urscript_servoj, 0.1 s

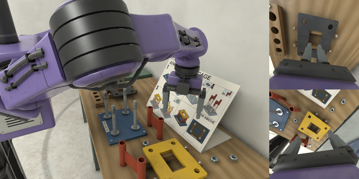R joints 142 53 37 101 89 93 -36, 500 -315 231, 0 0 -100, 64 -77 0, 94. L joints 105 53 62 90 -55 -88 -37, 548 314 102, 0 0 -100, 100 -10 0, 20. Torso joints 745. Base. Camera 145 -677 538, 41 80 -43, 89 -46 -1
servoj([2.4838, 0.9194, 0.6391, 1.7710, 1.5612, 1.6266, -0.6298]) # right
rq_move(0) # right
servoj([1.8320, 0.9321, 1.0787, 1.5629, -0.9557, -1.5432, -0.6447]) # left
rq_move(200) # left
set_torso([0.745])
set_base([0.000, 0.000, 0.0000])

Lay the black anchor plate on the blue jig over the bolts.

servoj([2.4821, 0.9176, 0.6398, 1.7692, 1.5621, 1.6263, -0.6300]) # right
servoj([1.7762, 0.9115, 1.0659, 1.5331, -1.0007, -1.4698, -0.6776]) # left
set_base([0.000, 0.000, 0.0003])
